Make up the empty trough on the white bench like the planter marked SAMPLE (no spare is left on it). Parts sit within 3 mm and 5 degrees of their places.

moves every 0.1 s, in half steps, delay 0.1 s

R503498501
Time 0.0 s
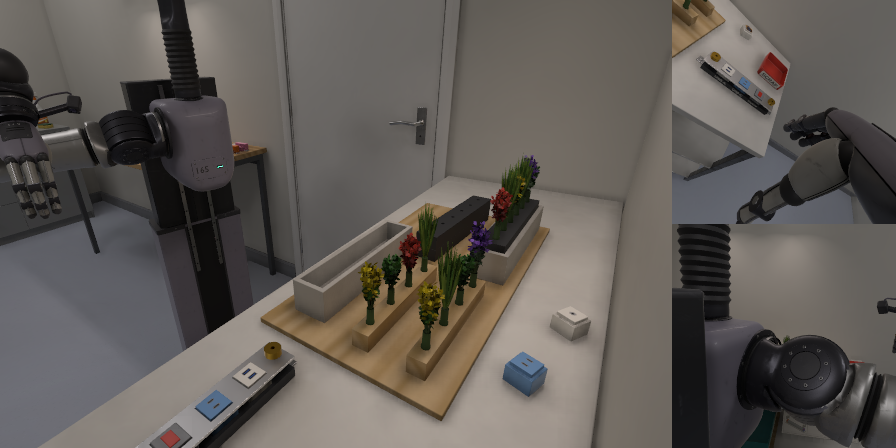C524 R393546381500600500560500420081t513490603i518589604m503590605r489590602e323544426

R503494501
R503480501e500482500
R501460502e500464500
R501444502e502450499
R501438502e502442499
R503442501e498442501
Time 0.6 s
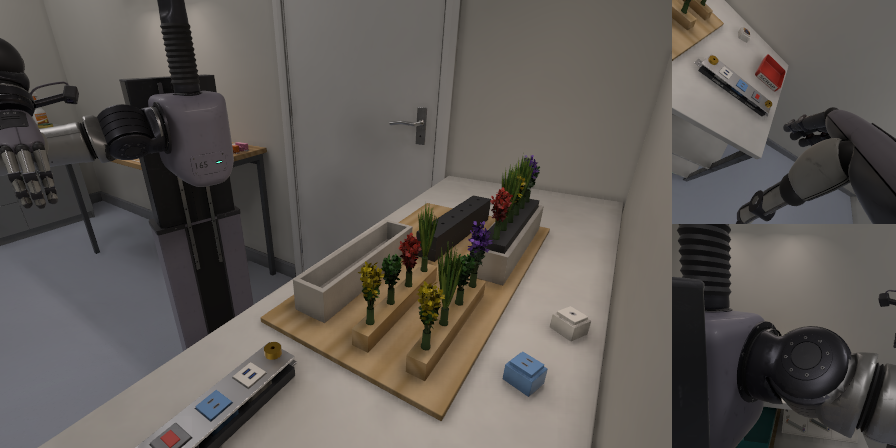C524 R393540381500600500560500420081t513490603i518589604m503590605r489590602e323537426

R503456501e496450506
R503474501e497470504
hold
hold
hold
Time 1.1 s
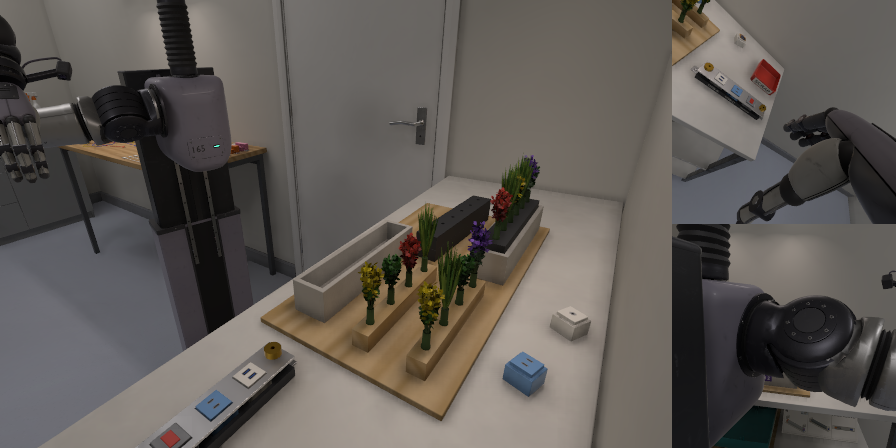C524 R393533381500600500560500420081t513490603i518589604m503590605r489590602e323531426

B500501501
B500508504
B500519510
B499532517
B498542522
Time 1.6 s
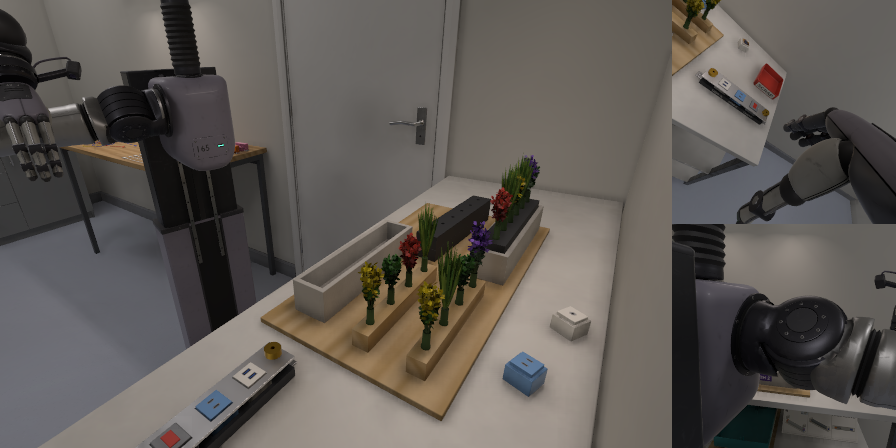C524 R406533387501600500563500422081t513490603i518589604m503590605r489590602e331530429

B498551527
B498557531
B498562533
B497564534
B497563534
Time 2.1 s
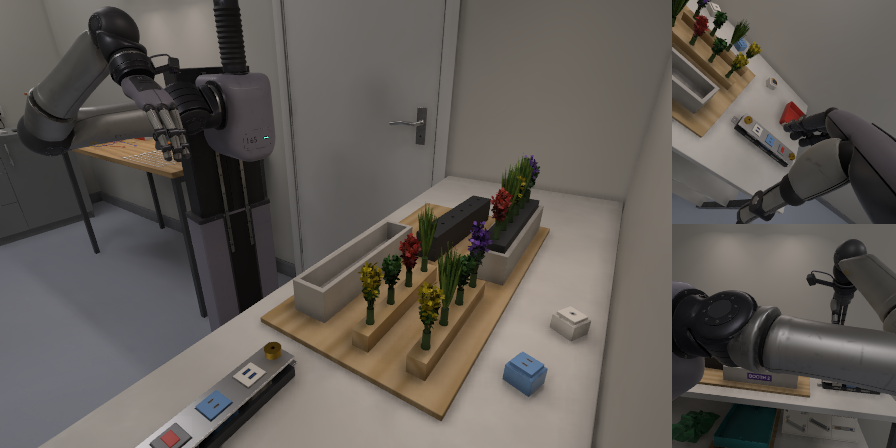C524 R441533407500600500571500429081t513490603i518589604m503590605r489590602e365530442

B497560532
B498556530
B498549526
B499540521
B499529516
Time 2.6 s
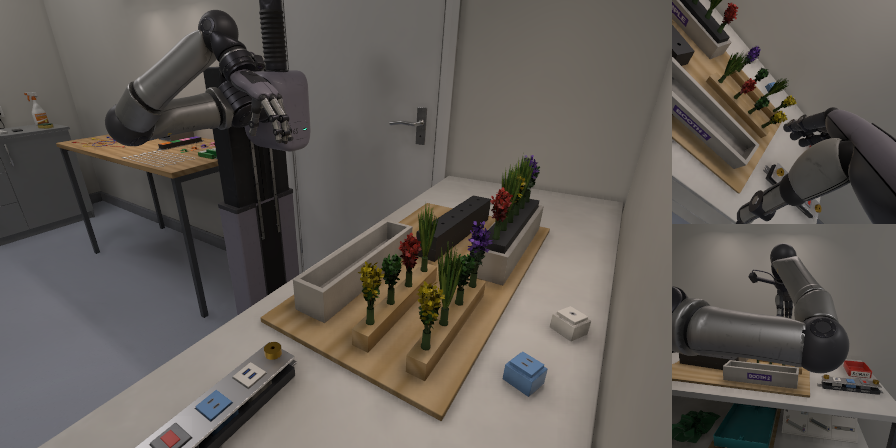C524 R475533433500600500578500438081t513490603i518589604m503590605r489590602e393531457

B500518510
hold
hold
hold
hold
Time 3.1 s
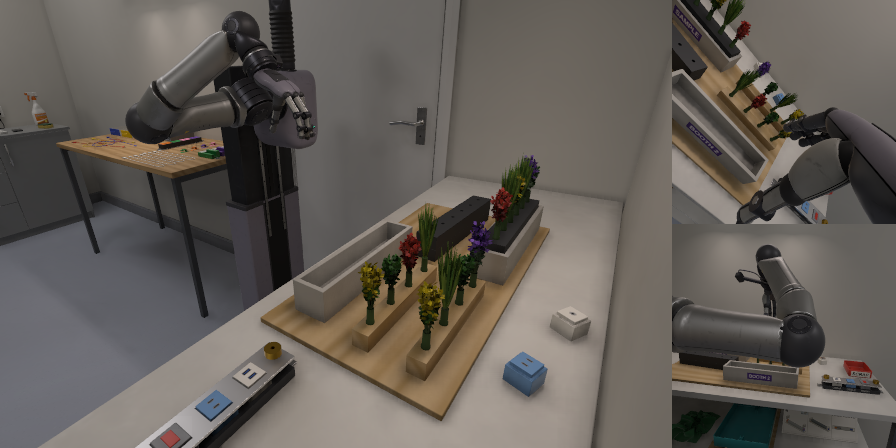C524 R478533434500600500579500439081t513490603i518589604m503590605r489590602e398531459

hold
hold
hold
hold
E497500
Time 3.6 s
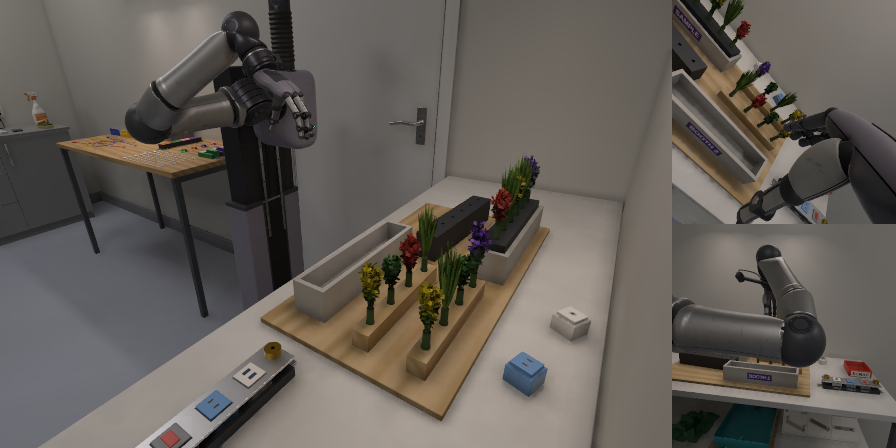C524 R478533435500600500579500439081t513490603i518589604m503590605r489590602e398531459

E480502
E450505
E415509
E388511
E375513
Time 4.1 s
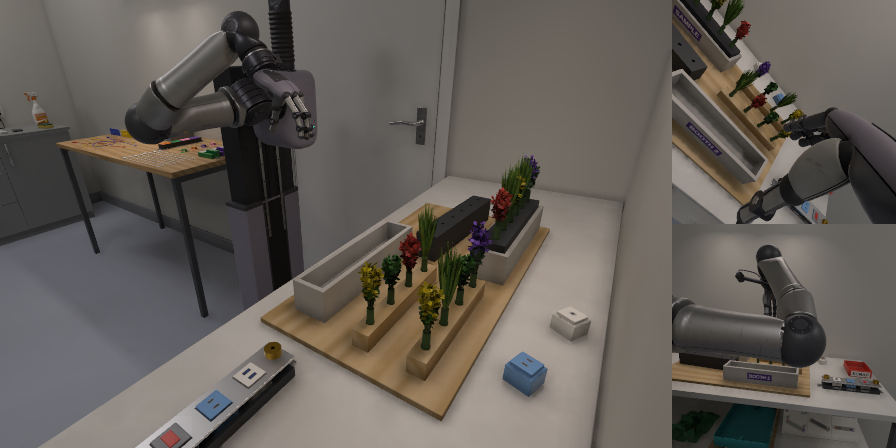C524 R478533435500600500579500439081t513490603i518589604m503590605r489590602e398531459

E379512
E399510
E433507
hold
hold
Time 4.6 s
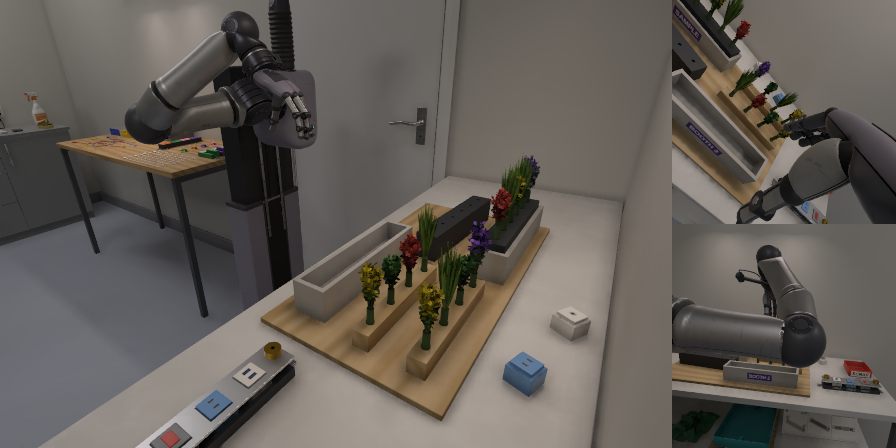C524 R478533435500600500579500439081t513490603i518589604m503590605r489590602e398530459

hold
hold
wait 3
R504498500
R513496498499502497500
R530492493497506493500
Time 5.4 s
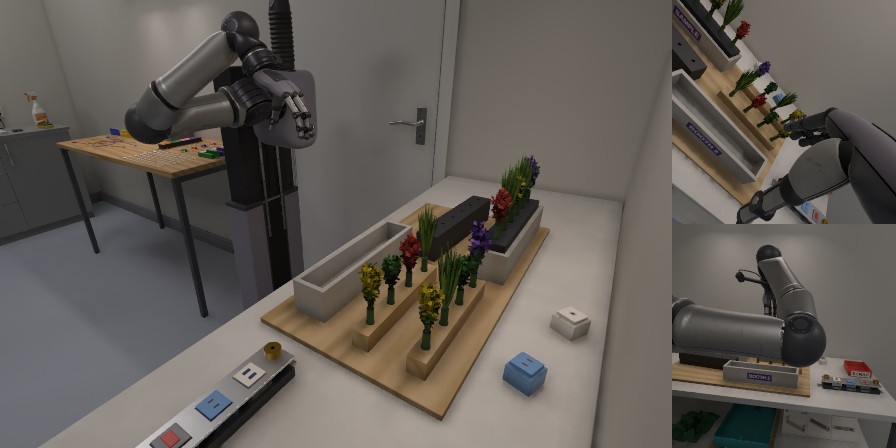C524 R478533435501600500579500439081t513490603i518589604m503590605r489590602e398530459

R551486489496512488500
R573478484493516481500
R596472482492518474500
R616466480489520468500
R635460483488520462500
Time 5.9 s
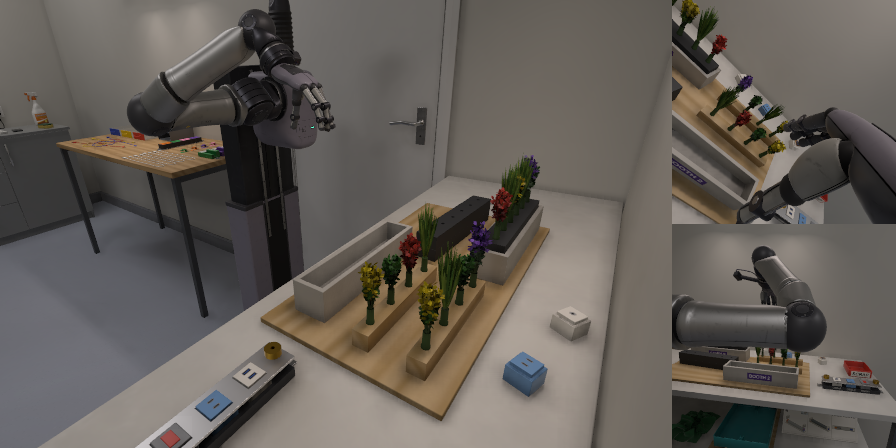C524 R493528431513599495571487431081t513490603i518589604m503590605r489590602e404523455

R650454489488518455500e567428471
R663448500487512449500e575414478
R671444512486506447500e579406486
R672446529486496447500e588400495
R673452548488486448500e595396507
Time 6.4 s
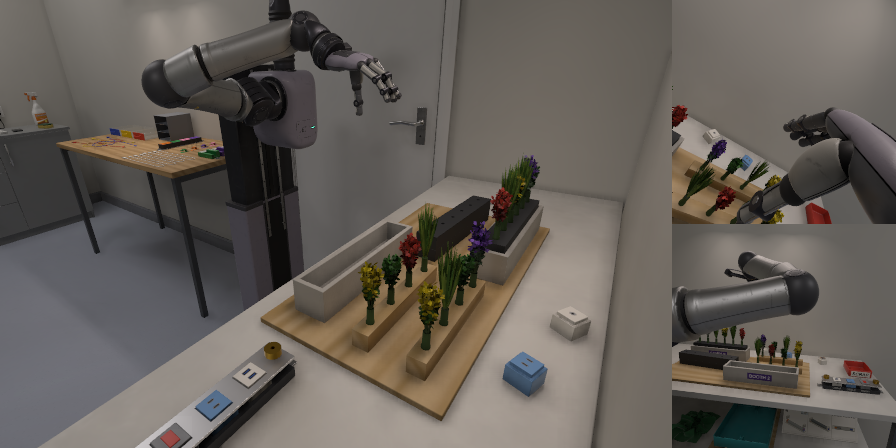C524 R526519430544589485557460428081t513490603i518589604m503590605r489590602e420506450

R666462565490476451500e596392520
R656476582495466459500e598392535
R637494594499456471500e599394549
R615514599503452488500e598398563
R589534595504452505500e594402577
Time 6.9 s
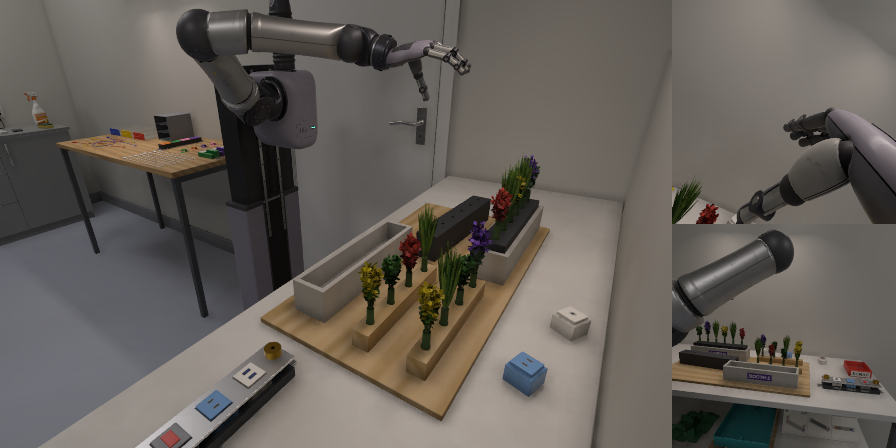C524 R560515447567574498561443444081t513490603i518589604m503590605r489590602e440485457

R562552583508456521500e590410586
R533564565508464536500e585420595
R507570542508476547500
R482568517505490557500e570442604
R465558495503504560500e564452606
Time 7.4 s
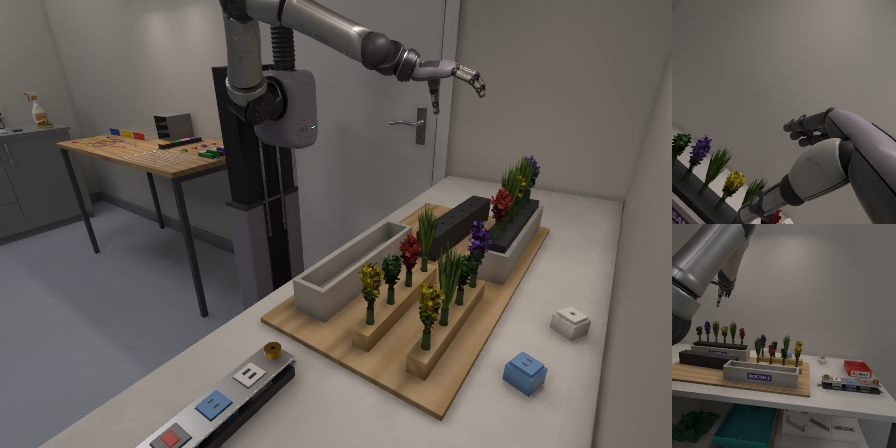C524 R564527458547587514582462457081t513490603i518589604m503590605r489590602e457469475

R452542475498516560500e556462603
R445526464495526558500e550472597
R442512457492532551500e544480588
R443498455489534545500e536486579
R449490461488532535500e530492566
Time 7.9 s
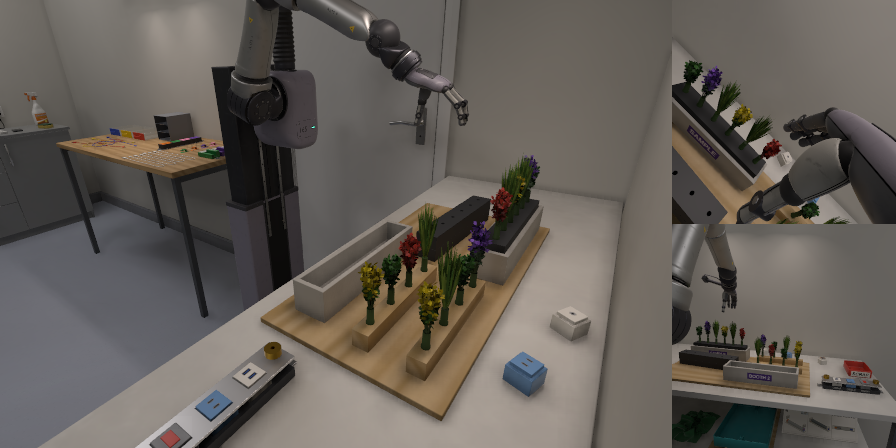C524 R553533451513599507583493444081t513490603i518589604m503590605r489590602e467463493

R457484466489528526500e521496553
R467486477491522518500e516498538
R481490486493514512500e511498523
Re506500513
hold
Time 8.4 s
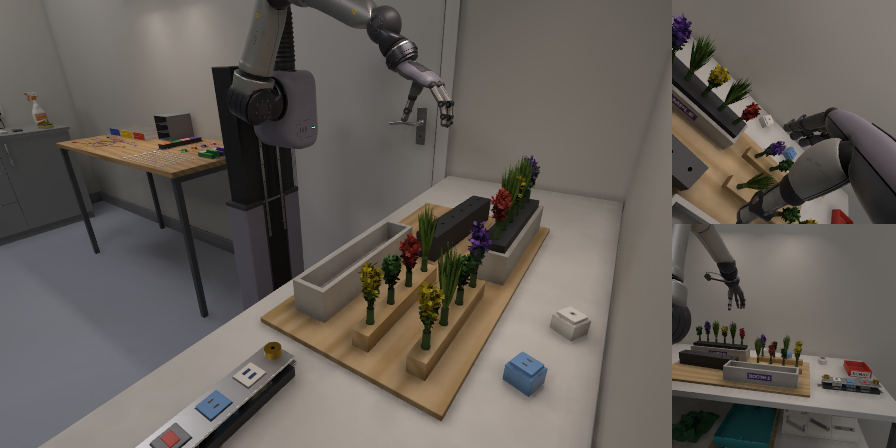C524 R546531446500600500575500433081t513490603i518589604m503590605r489590602e470463500

hold
hold
hold
hold
R500498504
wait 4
Re492498486
Re480498468
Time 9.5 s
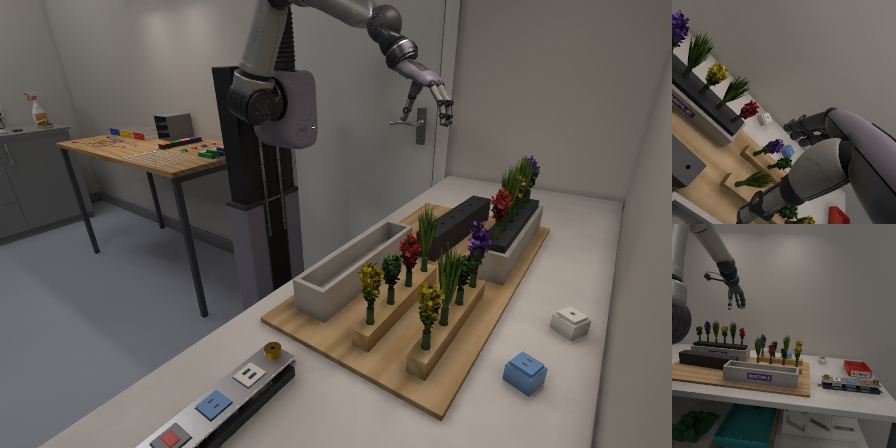C524 R546531446500600500574500433081t513490603i518589604m503590605r489590602e469463501

R501500503e471500452
Re466504444
Re465506438
Re463512435
Re463516430
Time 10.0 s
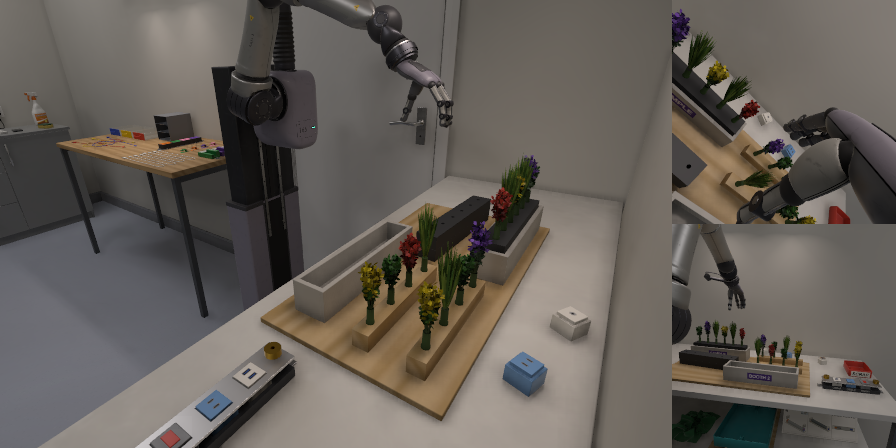C524 R546531446500600500574500433081t513490603i518589604m503590605r489590602e463463490

R501498503500500500500e464524426
Re464530421
Re466538418
Re469546417
Rt500501501i500499501m500498500r500498500e473554418
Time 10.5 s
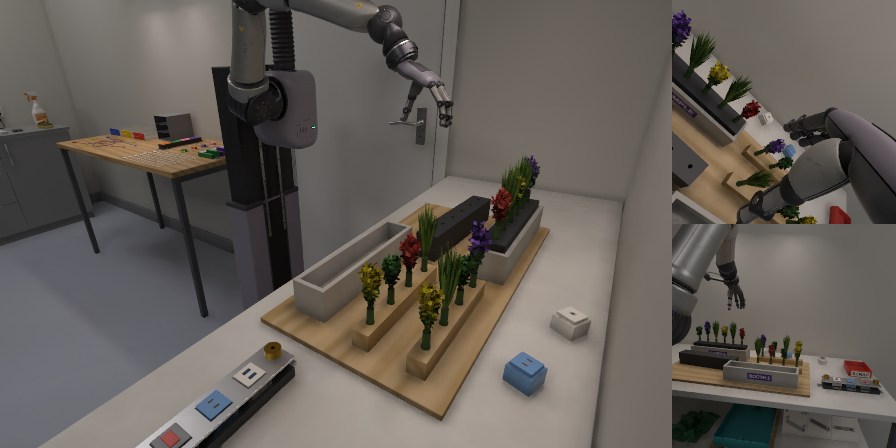C524 R546531446499600500574501433081t513490603i518589604m503590605r489590602e456469474

R507514507t500505501i500495501m500495500r500495500e491548438
R520536517t500504501e515532465
R536568534t500505501i500496500m500495500r500495500e544516497
R549592547t500506501i500502499m500500501e569508517
R558608555t500502500i500506498m500499500r500499500
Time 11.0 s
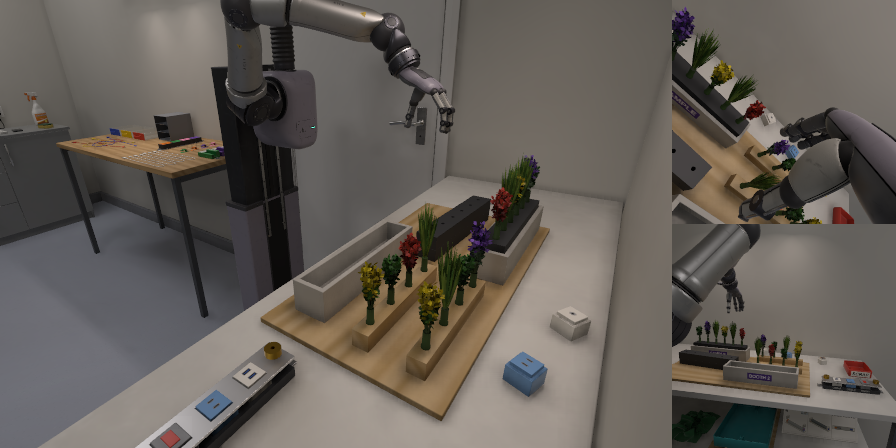C524 R549538449500600500574500433075t513495604i517580607m503584605r490584602e460476468

R559614557t500502501i500505499m500499500
R559616557t500507501i500502500m500496500
R560616558t500499500i500500499m500499500e599536531
R560616558t500503500i500501500
R560618558501500498500t500508500i500498500m500498500
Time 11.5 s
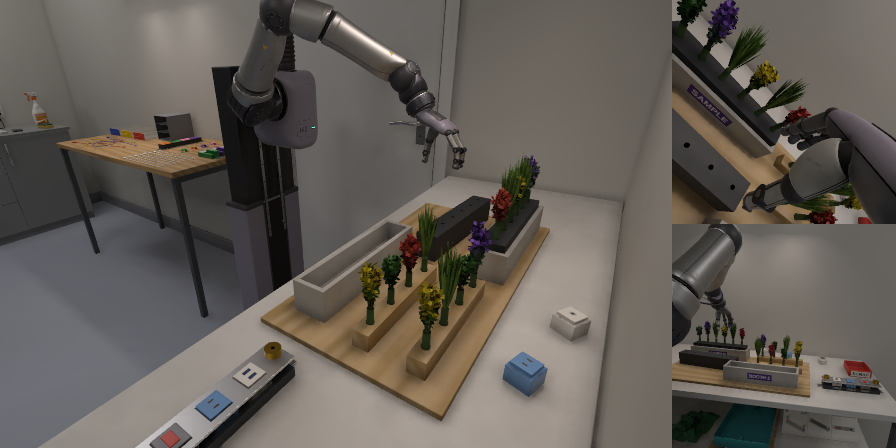C524 R561561460499600500574500433070t513500606i517581607m503582606r490584602e480481474

R560618558t500515501i500497501m500496500
R560616558t500495499i500506499m500501500
R553606554i500506498m500502500e578576534
R546590547i500503498
R531562533i500500499
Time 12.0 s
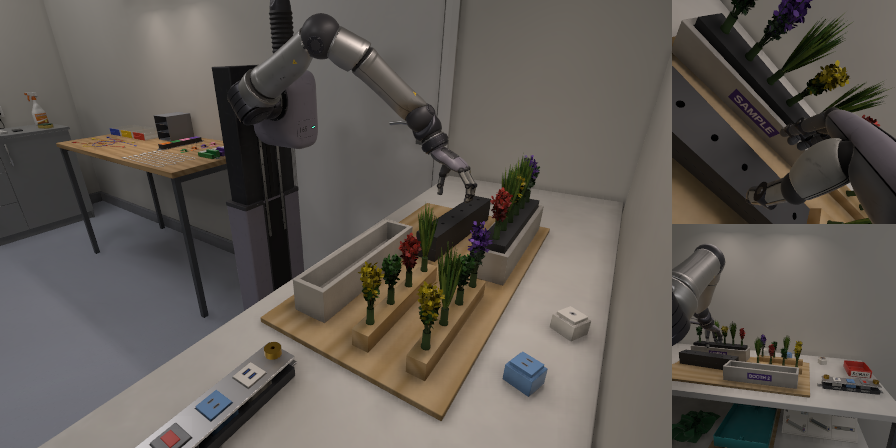C524 R573584470500600500574501433070t513500605i517582606m503582606r490584602e497495481

R516534519i500501499
hold
hold
hold
hold
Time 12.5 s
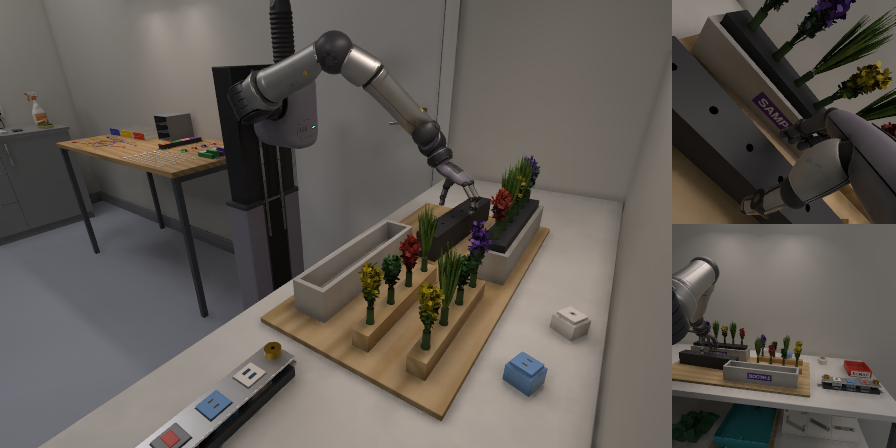C524 R576590474500600500574500433072t513497605i517579607m503582606r490584602e500499483

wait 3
R498498499
hold
hold
R499498502
hold
hold
R498512503
R498524503500498500500
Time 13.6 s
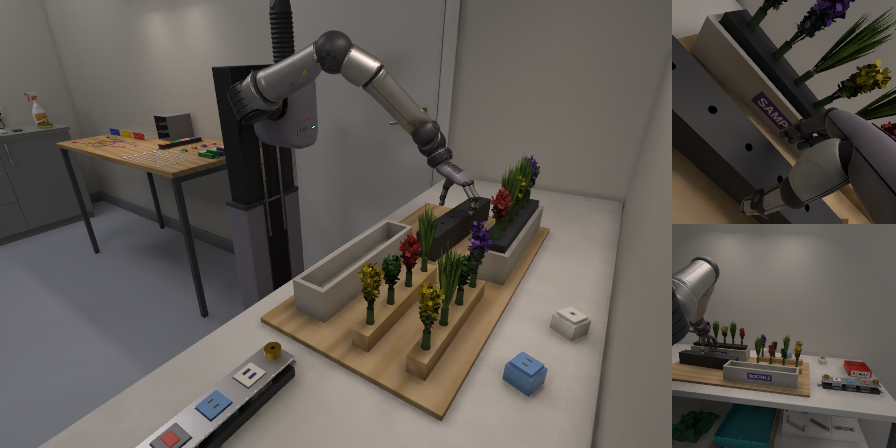C524 R576590473500600500574500433072t513497605i517579607m503582606r490584602e500499483

R498532503
R501530503
R501520503
hold
R499502502
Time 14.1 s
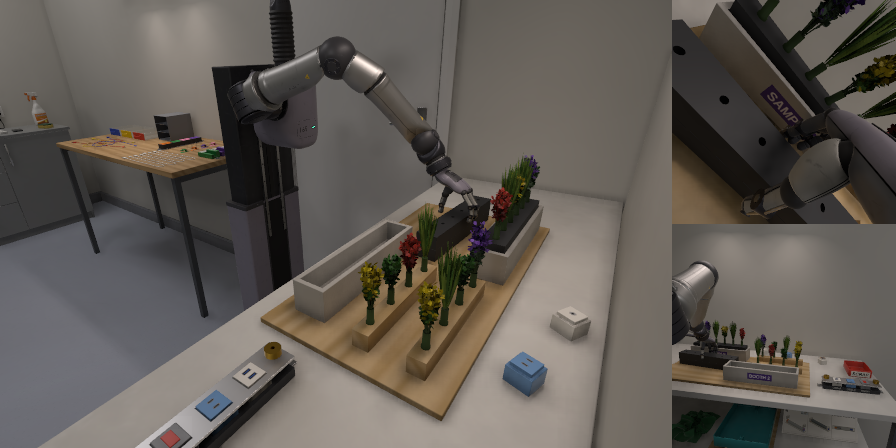C524 R576596474500600500575500434072t513497605i517579607m503582606r490584602e502502483

hold
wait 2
Rt501506500i501503499m500494500r500496500
Rt502513501m500492500r499492501
Rt501515502i502492501m499495501r497492501
Rt501514501i502492501m498497501r497494501
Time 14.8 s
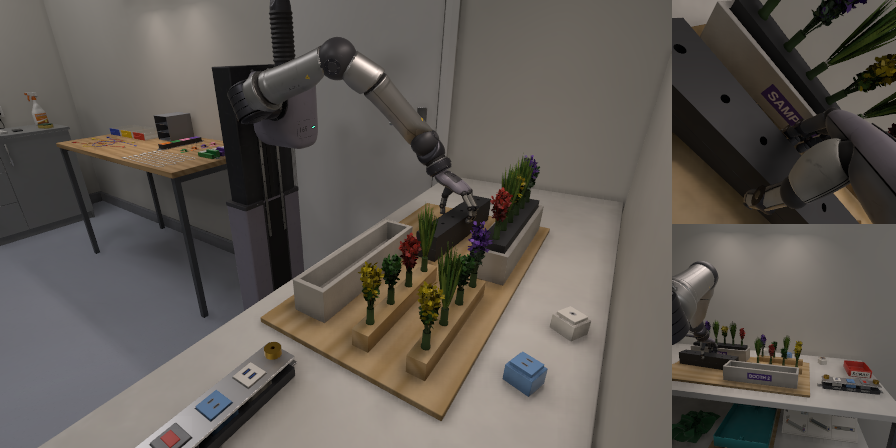C524 R576596474500600500575500434057t514507606i518577608m503576606r488577603e502502484

Rt501514500i502492501m499497501r498494501
Rt501514500i502492501m499497502r499494501
Rt500514500m500497502r500494501
Ri501492500m500496501r500494500
Rm500495500r500493500
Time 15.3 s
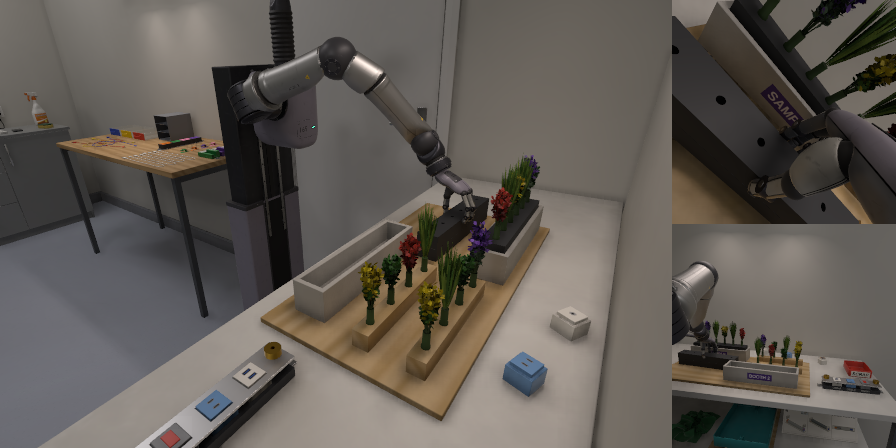C524 R576596474500600500575500433049t514511607i521571608m502573608r486572604e502502484

Rm500494500
Rt500514499m500494500
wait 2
R499484502
R497466498
R485440486498500499500
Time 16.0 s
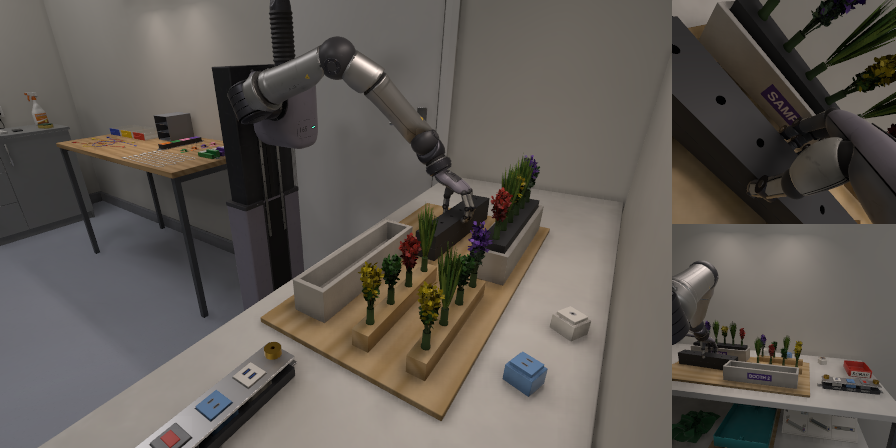C524 R576594473500600500575500434048t515510607i521570608m502570609r486569604e501501483

R469420471e454440476
R450412455497500498500e438430467
R434416443497498498500
R422426435497498498500
R412436434495498497500
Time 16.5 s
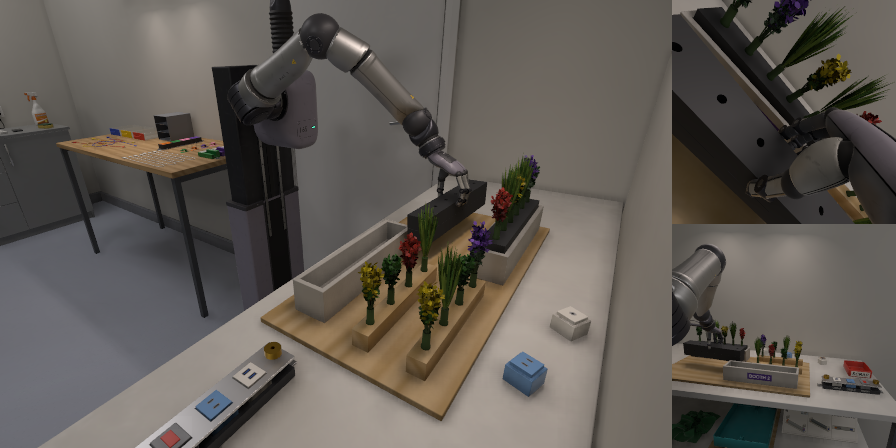C524 R565578463501600498575498434048t515510607i521570608m502570609r486569604e490488478

R405446434494496499500
R401452436494496499500
R397456439494496499500
R395458437495498497500e395464468
R395460437495498497500
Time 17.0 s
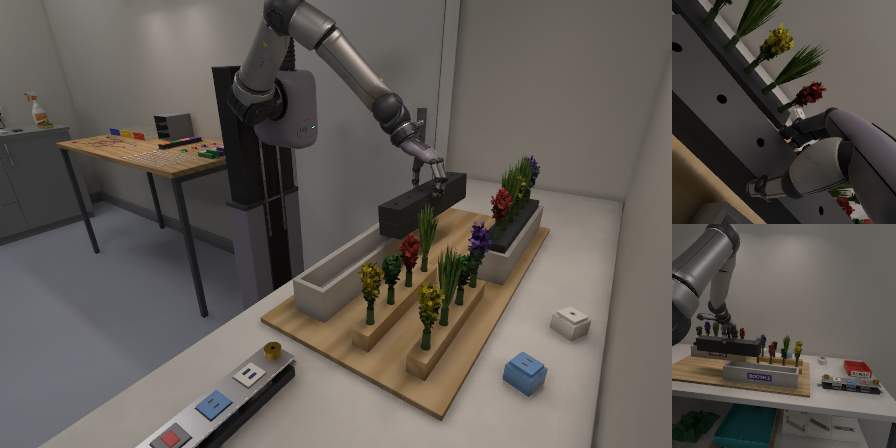C524 R547569450503600494577494436048t515510607i521570608m502570609r486569604e471477472

R395462437495498497500
R395468437494496499500
R395474437494496499500
R394488436494496499500
R395506437
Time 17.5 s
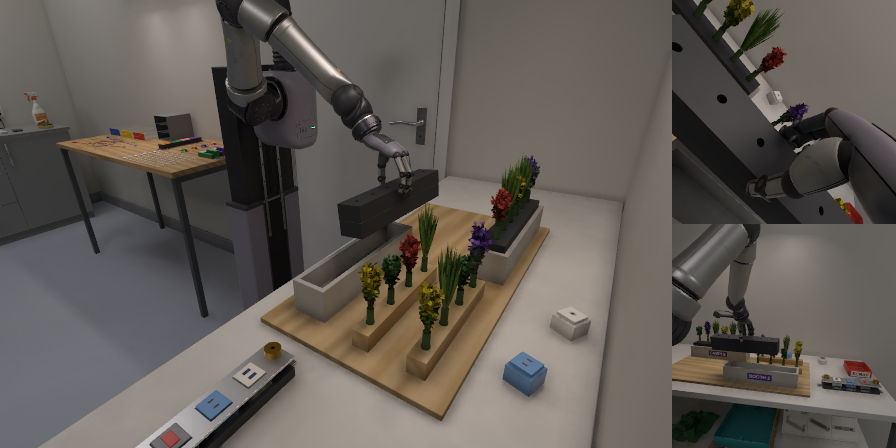C524 R526563437506599490578490438048t515510607i521570608m502570609r486569604e449474467

R404530443497498498500
R417548451
R444554465
R467550482e467546466
R487534494
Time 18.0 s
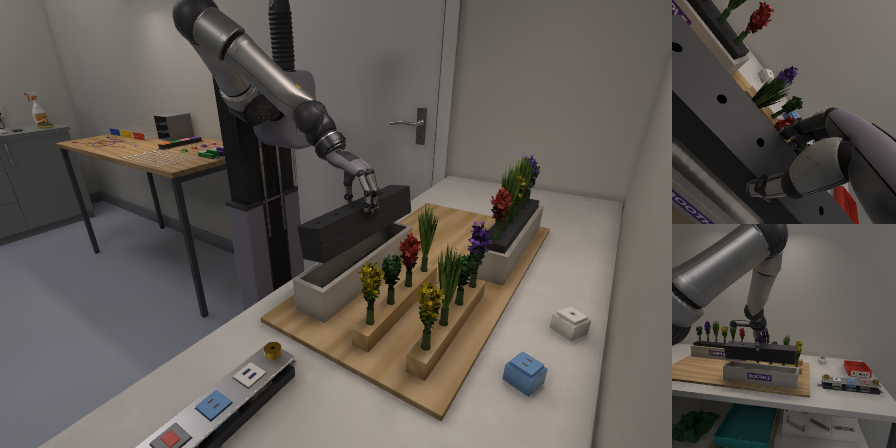C524 R511571427507599489578488439048t515510607i521570608m502570609r486569604e433483459

hold
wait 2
R499498502
hold
hold
R501504503498498503500
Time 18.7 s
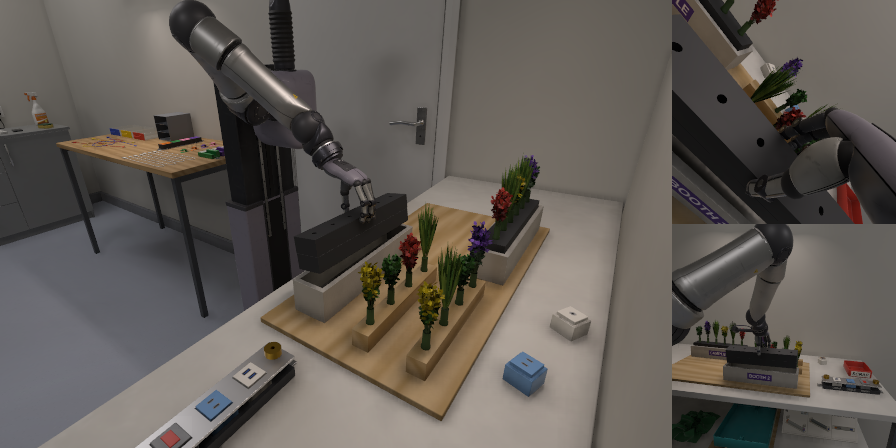C524 R510574427507599489578488439048t515510607i521570608m502570609r486569604e432485458

R501510503497496505500
R502514504
R502514504
R503510507
R503508507502500504500
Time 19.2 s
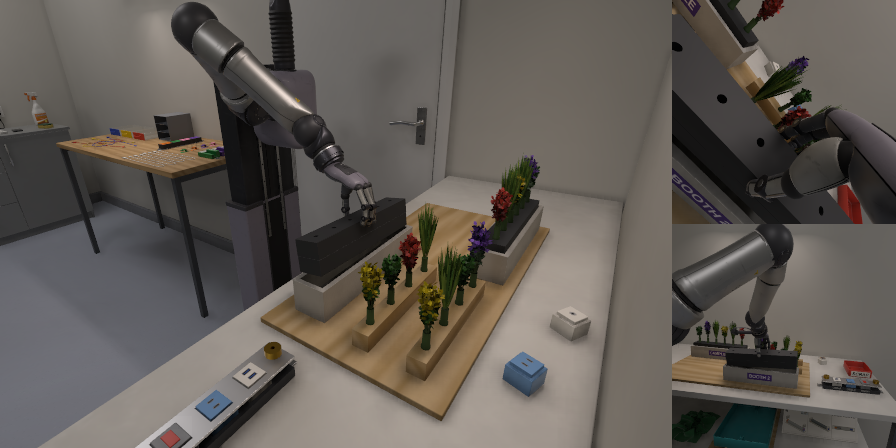C524 R510577427505599488580489440048t515510607i521570608m502570609r486569604e433486456

R507508504507500511500
R511508497513500517500
R511512493516502517500
R510516492515502509500
R504520493512500503500
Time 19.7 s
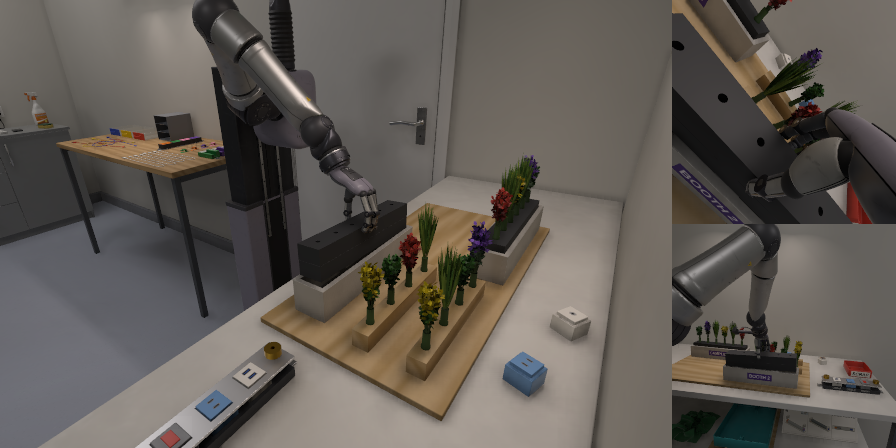C524 R512579427496600496580501440048t516510607i521570608m502570609r486569604e446481460

R497520493508500498500
R498514496
R498508499
R500502500501500498500
hold
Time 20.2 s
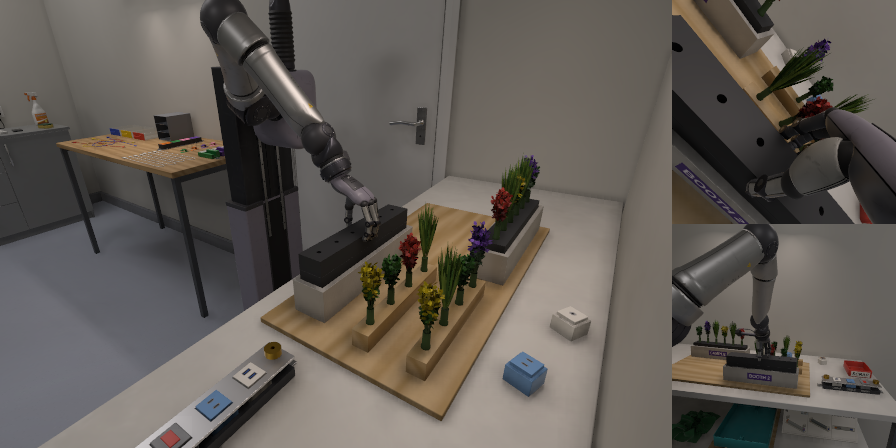C524 R511583426497600500580502440048t516510607i521570608m502570609r486569604e447483458

hold
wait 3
R502496504
hold
hold
hold
